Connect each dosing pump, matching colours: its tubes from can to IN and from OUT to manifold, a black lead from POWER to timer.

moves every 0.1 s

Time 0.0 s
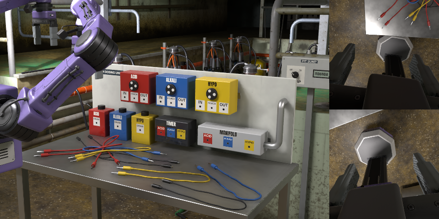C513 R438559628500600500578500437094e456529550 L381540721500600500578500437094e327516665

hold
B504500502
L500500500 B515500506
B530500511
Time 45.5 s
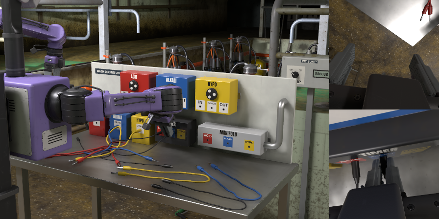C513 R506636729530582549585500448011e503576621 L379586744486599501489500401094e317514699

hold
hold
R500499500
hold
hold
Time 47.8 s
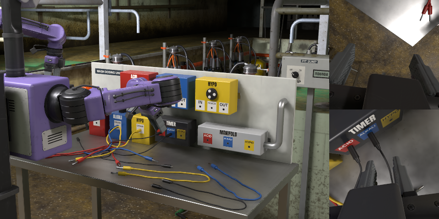C513 R496628717542586528554501416030e502568624 L379586744486599501489500401094e317514699

R482503487496542507500e485486532
R481503486497542508494e485486528
R481503487499541508500e486487524
R480503487500541508500e487486519
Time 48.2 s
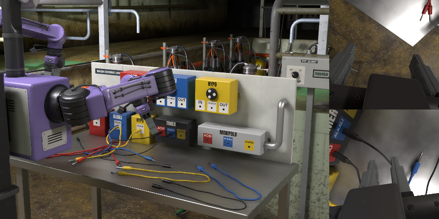C513 R490629713541591503506500400024e497563634 L379586744486599501489500401094e317514699

R480503488501541508500e486483517
R478504489501541508500e479466516
R478504490502540508500e464443517
R479502490503539507500e450431518
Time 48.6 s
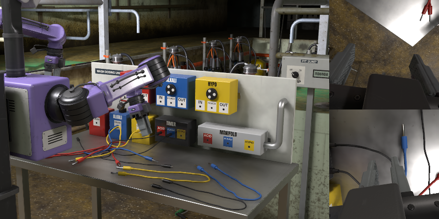C513 R482631709529595486457499410024e489552640 L379586744486599501489500401094e317514699

R485500492504534505500e450441514
R489499494503526503500e461462510
R495500496502516502500e477480506
R498501498e489492503
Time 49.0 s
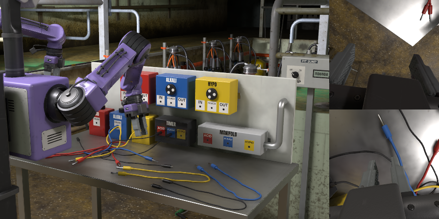C513 R477631706519596481429500430024e475535645 L379586744486599501489500401094e317514699

hold
hold
hold
R500501499
R502505496499497499500e496498502
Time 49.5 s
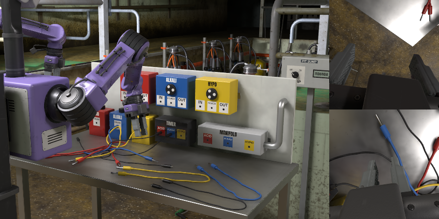C513 R477631706518597481427500431024e474535645 L379586744486599501489500401094e317514699

R505512492497493497500e491496505
R510521485495487495500e484495509
R514529480494483493500e479495512
R516534477494481492500e475496515
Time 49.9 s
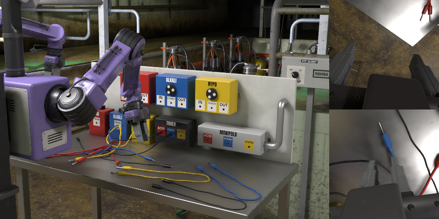C513 R480637702525595479437500422024e469533647 L379586744486599501489500401094e317514699

R516534478495481492500e473498517
R511529484496486493500
R507523490498491495500
R503515496499496498500
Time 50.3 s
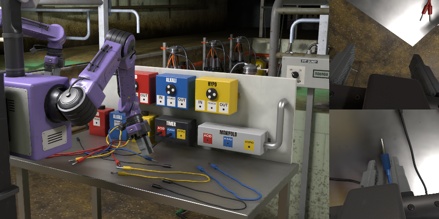C513 R485648696537591480452500412024e462534653 L379586744486599501489500401094e317514699

R502510498
hold
R500502500500500500476
R499500500
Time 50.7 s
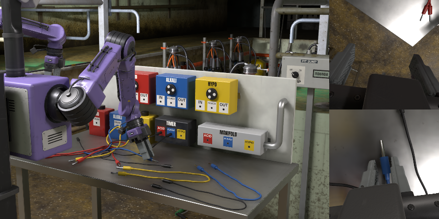C513 R485651695538590480454500411022e461535654 L379586744486599501489500401094e317514699

hold
hold
hold
hold
R500490500500499500500
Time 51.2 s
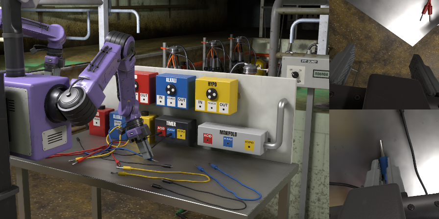C513 R485651695538590480454500411013e461535654 L379586744486599501489500401094e317514699

R500478501500496499500
R501457502500489499500e499474476
R502440503499480498500e500466464
R502427505499471497500e503461451
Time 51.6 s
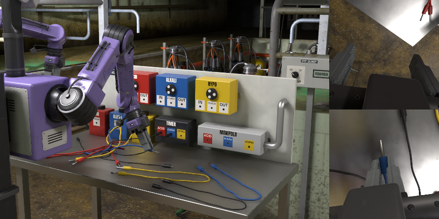C513 R485638696541590485465500406013e461527647 L379586744486599501489500401094e317514699

R502421507499464496500e504464445 L500499499
R502419511499460495500e508470440
R502419514499459495500e514479440
R502422519500459495500e519490445
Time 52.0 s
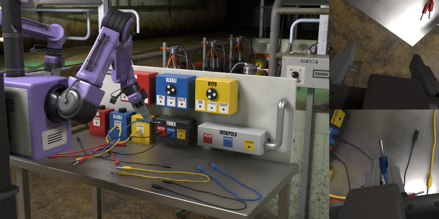C513 R486610699548588505511500401013e463516626 L379586744486599501489500401094e317514699

R501427526501459495500e524499454
R501446536502459496500e528510473
R501470545503460496500e532518492
R502505547503461497500e535526507
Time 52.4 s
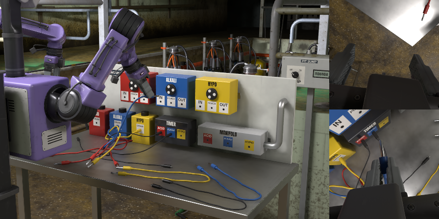C513 R486589710544585530557500418013e473518614 L379586743486599502489500401094e317514699

R502530544503464497500e535531514
R505539536503471498500
R507533529503480499500
R508520520502489500500
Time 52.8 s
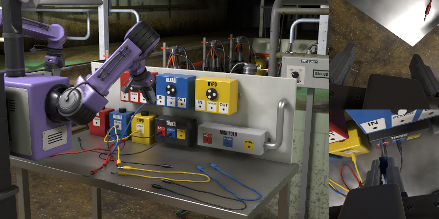C513 R488599724532582547583500445013e483528619 L379586744486599501489500401094e317514699

R506510514
R503503508500499500500
hold
hold
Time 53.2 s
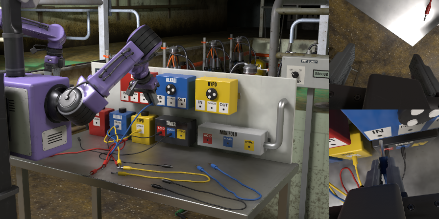C513 R490601728530582549585500448013e484530622 L379586744486599501489500401094e317514699

hold
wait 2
R501501502
R503501504
R505501507
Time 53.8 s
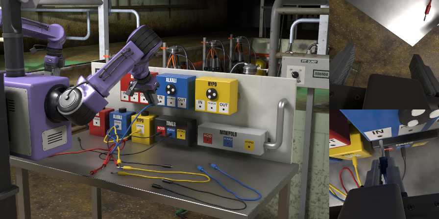C513 R490602729530582549585500448013e484530623 L379586744486599501489500401094e317514699

R506500509
R504500507
hold
hold
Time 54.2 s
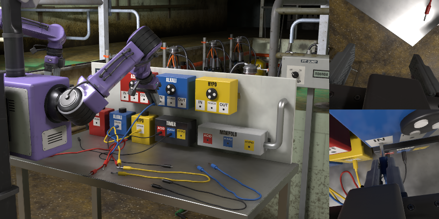C513 R491602731530582549585500448013e484531625 L379586744486599501489500401094e317514699

hold
R504500505
R507500510
R509500514e502508512
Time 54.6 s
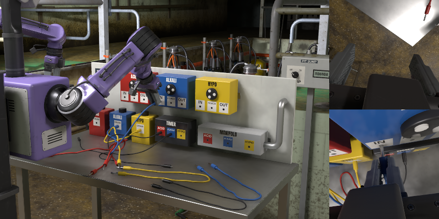C513 R492602732529582549585500448013e484532626 L379586743486599502489500401094e317514699

R510500516e502509512
R512500519
R513500520
R512501518
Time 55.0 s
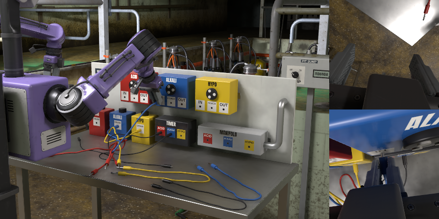C513 R494602735528584547585500448013e485534630 L379585742486599502489500401094e317514699

hold
hold
R507501510
hold
